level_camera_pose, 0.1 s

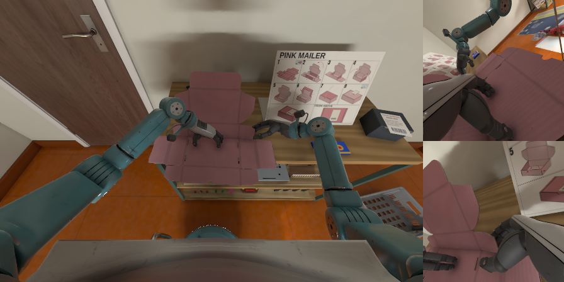R 183 490 370, -89 43 -15, 5 43 90, 44, tips 15 17 124, 21 77 125, 4 76 125. L -19 523 336, 2 100 1, -100 2 2, 83, tips 15 2 124, 21 -96 125, 4 -96 126. Base. Head 0 56. Camera 1300, 0 83 56, 100 0 0
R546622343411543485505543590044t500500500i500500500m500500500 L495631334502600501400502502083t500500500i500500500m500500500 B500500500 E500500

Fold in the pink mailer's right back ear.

R544622338416553485505534594044i500499500 L495634334500600500400500502068t497492501m497494501
